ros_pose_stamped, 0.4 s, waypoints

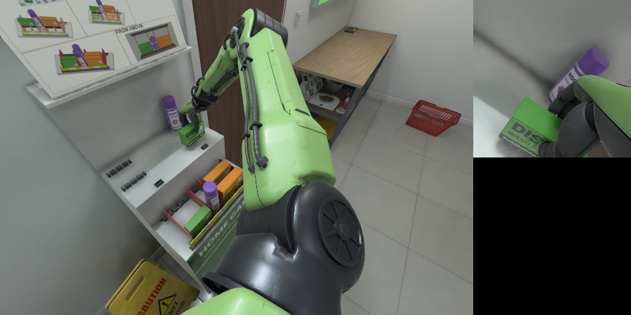R 546 -538 1064, 0 1 -100, 99 -15 0, 31, tips 15 25 124, 24 71 125, 6 71 125, -10 42 57. Base. Head -62 48. Camera 88 -71 1580, 31 -59 -74, -88 -47 0
pose: {position: {x: 0.5462, y: -0.5379, z: 1.0637}, orientation: {x: -0.760, y: -0.650, z: -0.003, w: 0.003}}
gripper: {position: 0.0308}
thumb: {thumb_x: 0.0148, thumb_y: 0.0249, thumb_z: 0.1241}
index: {index_x: 0.0241, index_y: 0.0705, index_z: 0.1252}
middle: {middle_x: 0.0059, middle_y: 0.0709, middle_z: 0.1247}
ring: {ring_x: -0.0100, ring_y: 0.0421, ring_z: 0.0571}
base: {forward: 0.0000, left: 0.0000, turn_left: 0.000}
head: {pan: -1.081, tilt: 0.837}

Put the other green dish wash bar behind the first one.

pose: {position: {x: 0.5455, y: -0.5374, z: 1.0966}, orientation: {x: -0.760, y: -0.650, z: -0.002, w: 0.002}}
gripper: {position: 0.0160}
thumb: {thumb_x: 0.0165, thumb_y: 0.0449, thumb_z: 0.1187}
index: {index_x: 0.0228, index_y: 0.0594, index_z: 0.1226}
middle: {middle_x: 0.0055, middle_y: 0.0630, middle_z: 0.1224}
head: {pan: -1.079, tilt: 0.837}
